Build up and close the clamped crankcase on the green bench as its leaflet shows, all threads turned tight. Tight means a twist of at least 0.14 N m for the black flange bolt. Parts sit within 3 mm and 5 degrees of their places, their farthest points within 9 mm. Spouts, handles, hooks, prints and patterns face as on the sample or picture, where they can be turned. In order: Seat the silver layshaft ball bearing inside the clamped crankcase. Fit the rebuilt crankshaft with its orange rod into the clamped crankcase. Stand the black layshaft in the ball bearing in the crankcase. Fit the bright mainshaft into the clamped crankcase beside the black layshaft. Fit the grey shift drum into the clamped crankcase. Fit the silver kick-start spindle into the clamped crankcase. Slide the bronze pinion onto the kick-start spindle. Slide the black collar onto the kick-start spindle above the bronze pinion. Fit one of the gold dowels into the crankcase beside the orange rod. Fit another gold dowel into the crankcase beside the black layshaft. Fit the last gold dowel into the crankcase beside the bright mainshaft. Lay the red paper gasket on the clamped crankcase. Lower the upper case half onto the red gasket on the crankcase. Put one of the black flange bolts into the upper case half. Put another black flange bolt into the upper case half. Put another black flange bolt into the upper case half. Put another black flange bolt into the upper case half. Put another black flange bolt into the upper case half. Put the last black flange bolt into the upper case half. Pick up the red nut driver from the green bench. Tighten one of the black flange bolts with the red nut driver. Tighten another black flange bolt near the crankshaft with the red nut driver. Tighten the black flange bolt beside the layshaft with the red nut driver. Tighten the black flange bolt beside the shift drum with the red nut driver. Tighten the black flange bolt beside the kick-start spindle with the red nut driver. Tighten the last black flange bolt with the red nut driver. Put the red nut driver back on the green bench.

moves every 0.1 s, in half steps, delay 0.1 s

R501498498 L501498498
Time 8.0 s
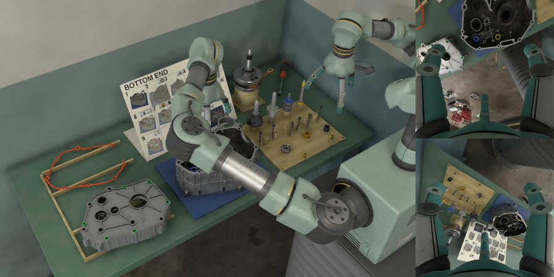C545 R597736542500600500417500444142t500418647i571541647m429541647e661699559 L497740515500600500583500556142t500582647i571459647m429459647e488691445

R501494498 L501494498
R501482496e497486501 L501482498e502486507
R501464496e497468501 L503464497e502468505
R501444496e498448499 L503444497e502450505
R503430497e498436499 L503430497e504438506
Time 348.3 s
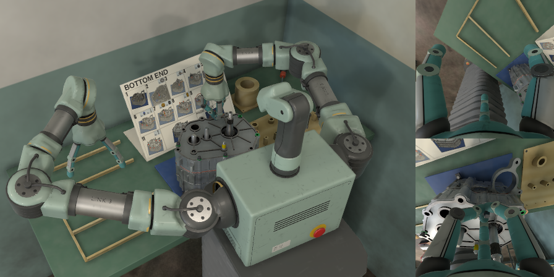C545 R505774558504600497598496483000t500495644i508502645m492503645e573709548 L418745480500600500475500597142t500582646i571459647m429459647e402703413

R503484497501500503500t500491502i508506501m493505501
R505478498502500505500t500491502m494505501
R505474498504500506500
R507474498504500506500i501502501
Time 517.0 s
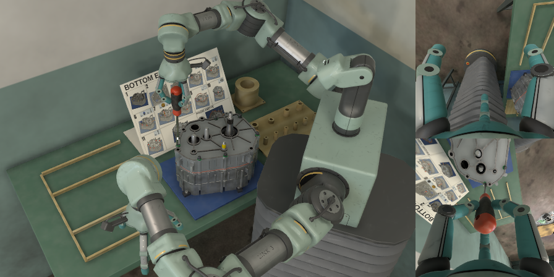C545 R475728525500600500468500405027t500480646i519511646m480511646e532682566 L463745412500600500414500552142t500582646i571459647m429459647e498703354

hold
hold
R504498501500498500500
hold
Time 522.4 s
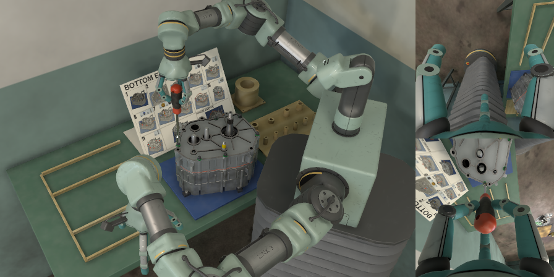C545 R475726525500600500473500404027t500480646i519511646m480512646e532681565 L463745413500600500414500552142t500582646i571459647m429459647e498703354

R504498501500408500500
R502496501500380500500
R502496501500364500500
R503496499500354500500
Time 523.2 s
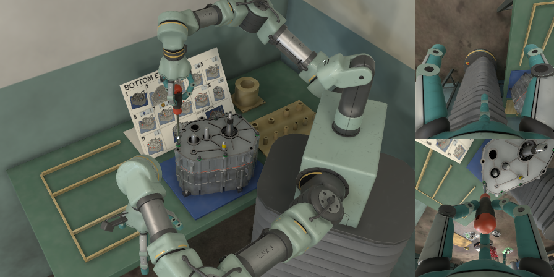C545 R475726525500600500585500447027t500480646i519511646m480512646e534677563 L463745412500600500414500552142t500582646i571459647m429459647e498703354

R502498501500350500500
R503498499500350500500
R504498499500348500500
R503498499500348500500
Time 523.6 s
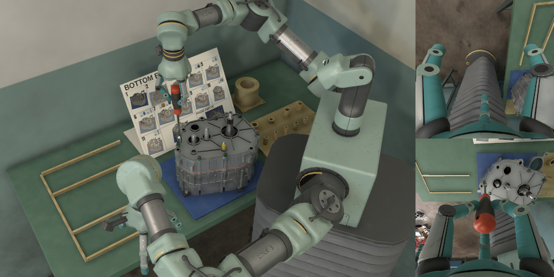C545 R475727525500600500599500515027t500480646i519511646m480512646e534676563 L463745412500600500414500552142t500582646i571459647m429459647e498703354

R504498501500348500500
R502498501500348500500
R504498501500348500500
R503496499500348500500
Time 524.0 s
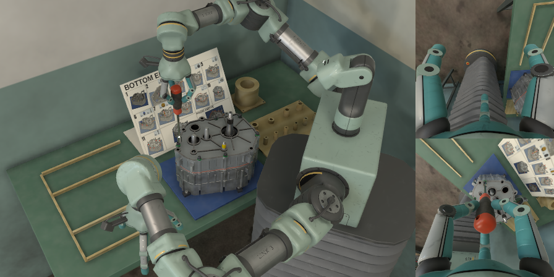C545 R475727525500600500548500588027t500480646i519511646m480512646e534674562 L463745412500600500414500552142t500582646i571459647m429459647e498703354

R503498499500348500500
R503498499500348500500
R504498499500350500500
R504496501500356500500
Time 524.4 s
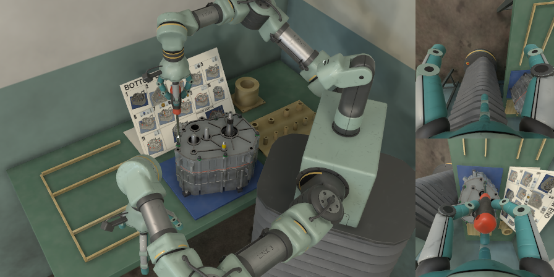C545 R474727524500600500479500598027t500480646i519511646m480512646e535674561 L463745412500600500414500552142t500582646i571459647m429459647e498703354

R504496501500366500500
R502496501500394500500
R502498501500424500500
R504498501500454500500
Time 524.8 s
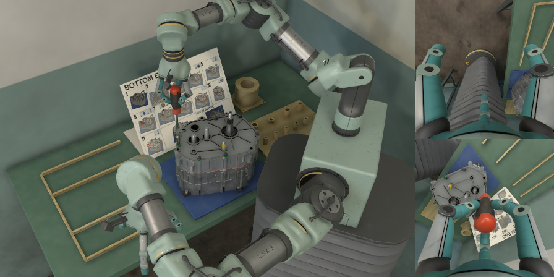C545 R474727524500600500419500559027t500480646i519511646m480512646e535673561 L463745413500600500414500552142t500582646i571459647m429459647e498703354

R504498501
hold
R504498501500496500500t499506497m516493493
hold
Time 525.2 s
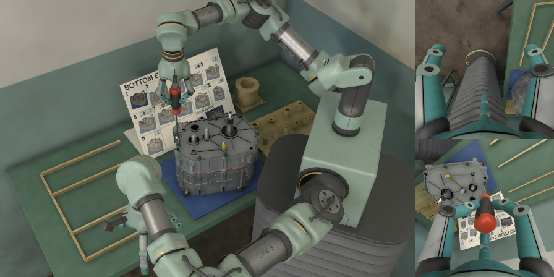C545 R474727524500600500409500542027t500480646i519511646m480512646e535673561 L463746412500600500414500552142t500582646i571459647m429459647e498703354

hold
hold
hold
R504500501
R504502501
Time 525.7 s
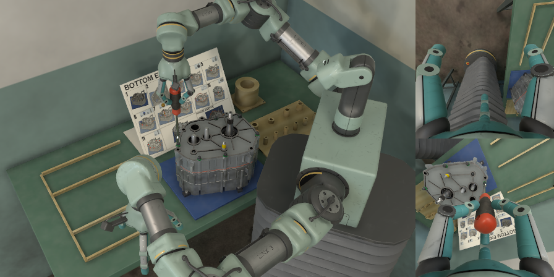C545 R474727524500600500409500541027t500480646i519511646m480512646e535673561 L463745412500600500414500552142t500582646i571459647m429459647e498703354

hold
R502500501
hold
hold
hold
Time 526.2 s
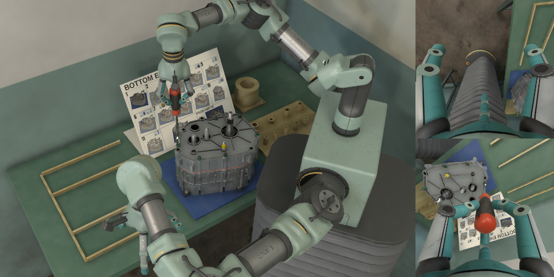C545 R474728524500600500409500541027t500480646i519511646m480512646e535673561 L463745413500600500414500552142t500582646i571459647m429459647e498703354

hold
R504498501
R504500501
hold
R504502501
hold
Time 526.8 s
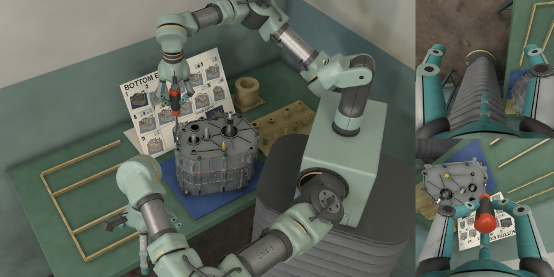C545 R474728524500600500409500541027t500480646i519511646m480512646e535674561 L463745412500600500414500552142t500582646i571459647m429459647e498703354

R504502501
R504502501
R504502501
R504502501
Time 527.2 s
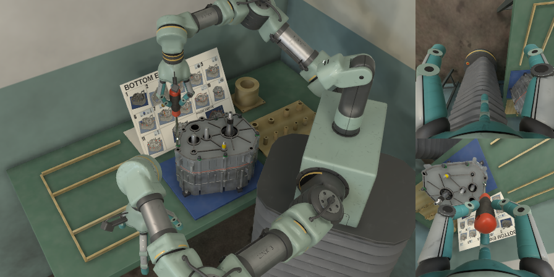C545 R474729524500600500409500541027t500480646i519511646m480512646e534674561 L463745412500600500414500552142t500582646i571459647m429459647e498703354

R504502501
R504502501
hold
hold
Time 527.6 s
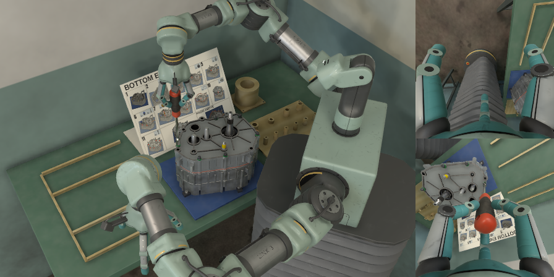C545 R474729524500600500409500541027t500480646i519511646m480512646e534674562 L463745412500600500414500552142t500582646i571459647m429459647e498703354

hold
R504498501500548500500
R503498503500596500500
R503496503500636500500t499505498i484496493
R505496504499652502500
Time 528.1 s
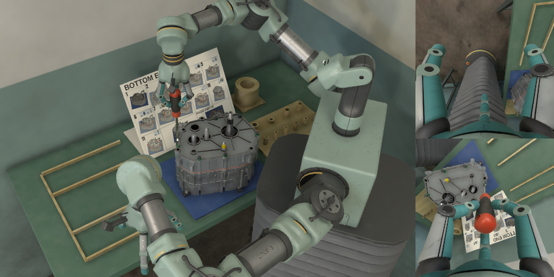C545 R474730524500600500418500557027t500480646i519511646m480512646e534675562 L463745412500600500414500552142t500582646i571459647m429459647e498703354

R505496504499656502500e494514506
R504496506499658502500
R505496504499660502500
R503496503500660500500
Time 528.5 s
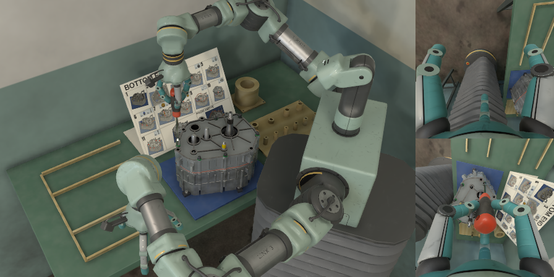C545 R474730525500600500486500599027t500480646i519511646m480512646e534676563 L463745412500600500414500552142t500582646i571459647m429459647e498703354

R504496501500660500500
R504496501500660500500
R504496501499662502500
R504496501499662502500
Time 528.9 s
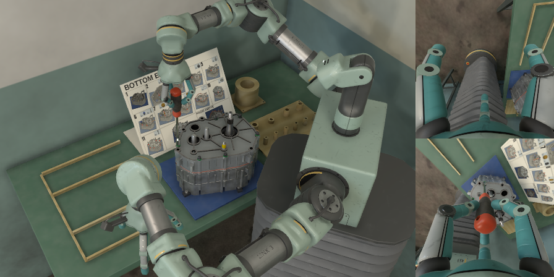C545 R474730525500600500573499568027t500480646i519511646m480512646e533677563 L463746412500600500414500552142t500582646i571459647m429459647e498703354

R504496501499662502500
R504496501500660500500
R504496501500660500500
R504496499500660500500
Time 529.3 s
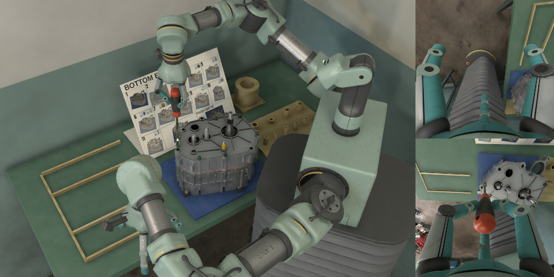C545 R474730525500600500600500499027t500480646i519511646m480512646e533678564 L463745413500600500414500552142t500582646i571459647m429459647e498703354

R504496499500660500500
R504496501500660500500t499505498m517494493
R504496501500662500500t499505498
R504496501499662502500t499505498
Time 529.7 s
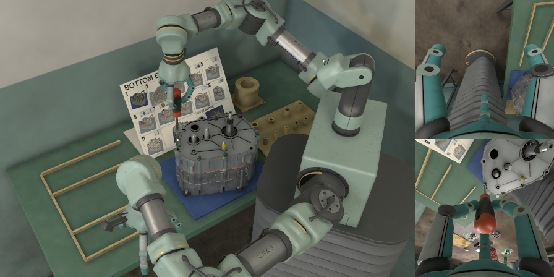C545 R474730525500600500565500424027t500480646i519511646m480512646e532680564 L463746412500600500414500552142t500582646i571459647m429459647e498703354

R504496501499662502500t499505498e489524502
R504498501499660502500t499505498
R504498501500660500500t499505498
R504496501500660500500t499505498
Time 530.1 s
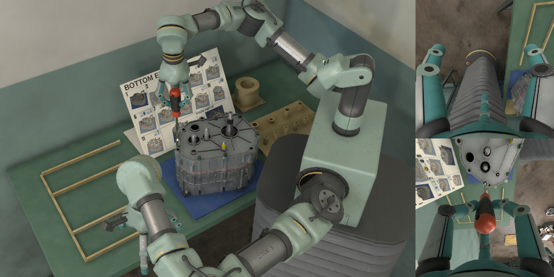C545 R474730525500600500484500401027t500480646i519511646m480512646e531683565 L463746412500600500414500552142t500582646i571459647m429459647e498703354

R504496501500660500500t499505498
R504498501499652502500t499504499i488497496m513495495
R504498501499614502500t500501500i496499499m504498499
Rt500499500i501500500m499500500
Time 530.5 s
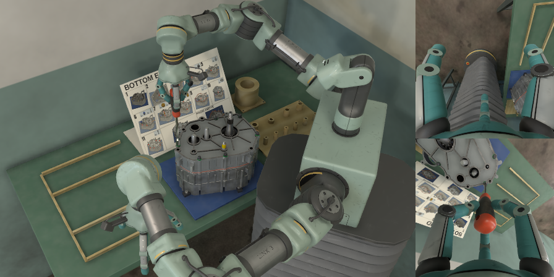C545 R474729525500600500411500455028t500480646i519511646m480512646e530686566 L463745412500600500414500552142t500582646i571459647m429459647e498703354

R504498501t500498500i502501500m498501500
Rt500497500i502502500m498502500
Rt500497500i502502500m498501500
hold
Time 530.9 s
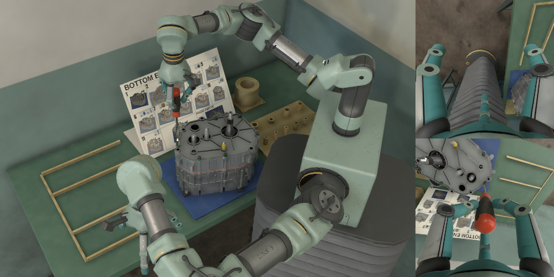C545 R474730525500600500404500473033t500477646i521513647m478513647e530686566 L463745412500600500414500552142t500582646i571459647m429459647e498703354

Rt500497500
R504498501500492500500i501500500
R504498501500450500500t500498500
R504498501500402500500
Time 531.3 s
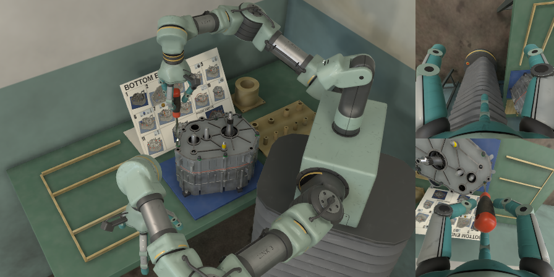C545 R474730525500600500404500473037t500474646i523513647m477514647e530686566 L463746412500600500414500552142t500582646i571459647m429459647e498703354

R504498501500364500500
R504498501500344500500
R504498501500336500500
R504498501500334500500
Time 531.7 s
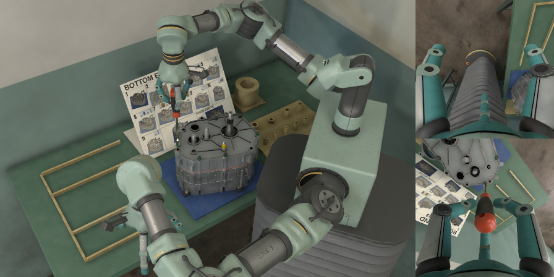C545 R474730525500600500436500423038t500473646i523513647m476514647e531684566 L463745412500600500414500552142t500582646i571459647m429459647e498703354

R504498501501334498500
R504498501500332500500
R504498501500332500500
R504498501500332500500
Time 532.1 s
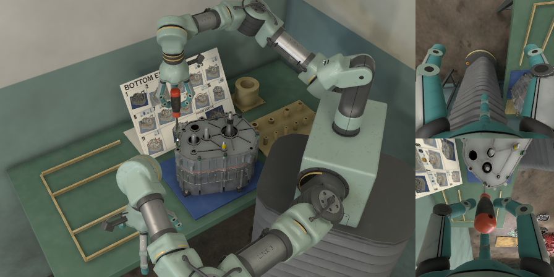C545 R474730525500600500519500402038t500473646i523513647m476514647e532681565 L463745413500600500414500552142t500582646i571459647m429459647e498703354

R504498501500334500500
R502498501500334500500
R504498501500332500500
R504498501500332500500
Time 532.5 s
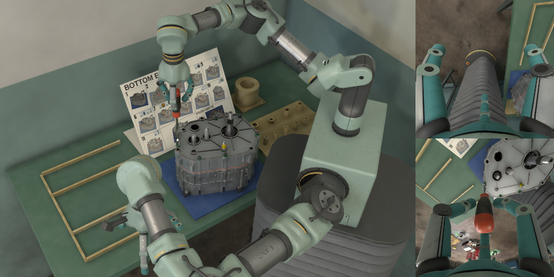C545 R474730525500600500589500454038t500473646i523513647m476514647e533679564 L463745412500600500414500552142t500582646i571459647m429459647e498703354

R504498501500332500500
R504498501500332500500
R504498501500332500500
R504498501500332500500
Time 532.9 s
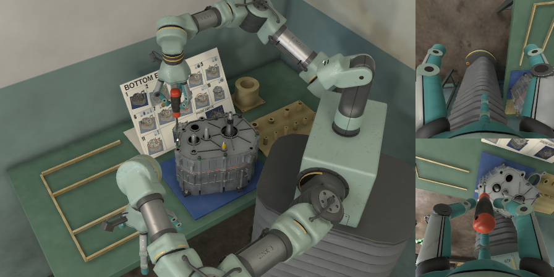C545 R474730525501600500591499541038t500473646i523513647m476514647e533677563 L463745412500600500414500552142t500582646i571459647m429459647e498703354

R504498501500334500500
R504498501500334500500
R504498501500334500500
R504498501500332500500
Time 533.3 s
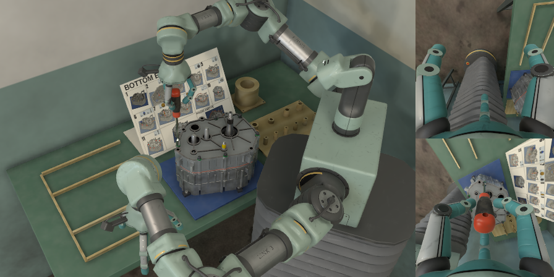C545 R474730525500600500515500599038t500473646i523513647m476514647e534676563 L463745412500600500414500552142t500582646i571459647m429459647e498703354

R504498501500332500500
R504498499500332500500
R504500501500332500500
R504500501500340500500t500504500i496498500m504498500
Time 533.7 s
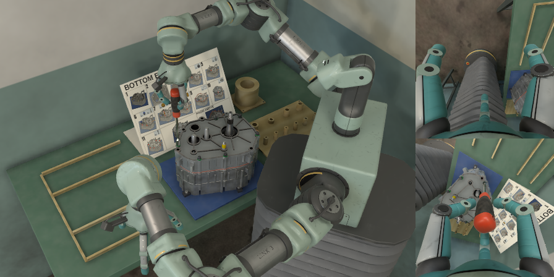C545 R474730525500600500432500573038t500473646i523513647m476514647e535675563 L463745412500600500414500552142t500582646i571459647m429459647e498703354

R504498501500382500500i495497500m505497500
R504498501t500505500m505497500
Rt500505500i496498500m504498500
R504498501500490500500t500503498i495497497m505497497
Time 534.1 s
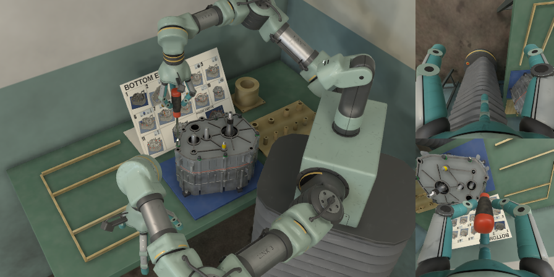C545 R474730525500600500403500523030t500477647i520511647m480512647e535675563 L463745412500600500414500552142t500582646i571459647m429459647e498703354

Rt500507497i489494495m510494495
Rt500510495i486491492m514492492
Rt500507498i491494496m509495496
Rt500506497
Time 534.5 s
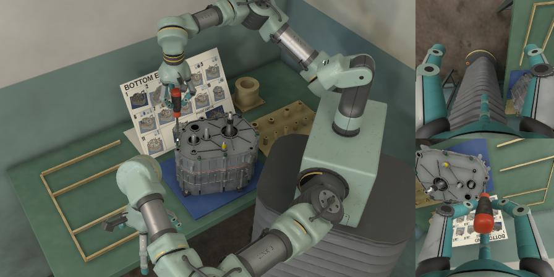C545 R474730525500600500402500518027t500478646i518511646m481510646e535675563 L463746413500600500414500552142t500582646i571459647m429459647e498703354

hold
Rt500507497
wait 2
R504496501500550500500
R504496501500600500500
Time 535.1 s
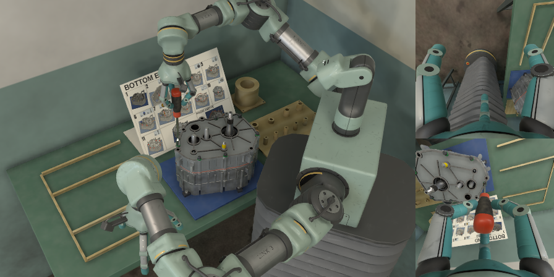C545 R474730525500600500402500518028t500477646i519511646m481510646e535675563 L463745412500600500414500552142t500582646i571459647m429459647e498703354

R502496501500642500500
R502498501500658500500
R504496501500664500500t500509497i489494495m510494496e491514501
R504496501499666502500i488493494m511493495
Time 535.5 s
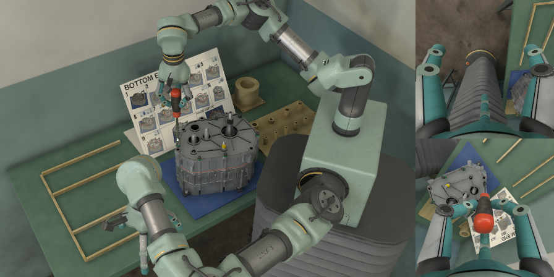C545 R474730525500600500430500571028t500477646i519510646m482511646e534675562 L463745412500600500414500552142t500582646i571459647m429459647e498703354

R504496501499668502500t500510496i487492493m511493494
R504496501499668502500
R504496501499668502500
R504496501500668500500
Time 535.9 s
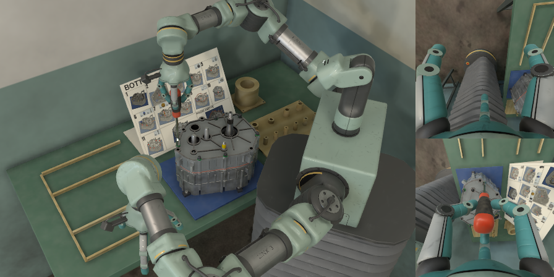C545 R474730525500600500522500598027t500478646i519510646m482510646e534677563 L463745413500600500414500552142t500582646i571459647m429459647e498703354

R504496501500668500500
R504496501500668500500
R504496501499666502500
R504496501499666502500
